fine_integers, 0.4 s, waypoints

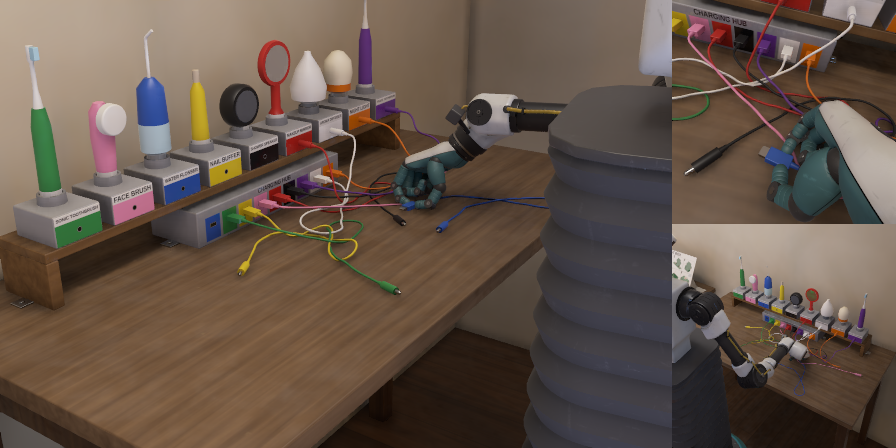R 468 -351 -2, 12 44 -89, 97 -26 0, 5, tips 18 31 107, 18 58 109, 7 44 67, -10 40 59, -21 40 54. Base. Camera -22 953 533, 41 -83 -38, -90 -44 -1
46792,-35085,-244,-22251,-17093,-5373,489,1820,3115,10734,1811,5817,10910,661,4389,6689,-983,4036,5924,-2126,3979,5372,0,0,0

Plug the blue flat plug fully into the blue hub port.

46883,-34721,992,-22249,-17068,-5338,0,1920,4733,9847,2218,3917,9842,661,4388,6298,-981,4205,5578,-2150,4148,5054,5,-6,0
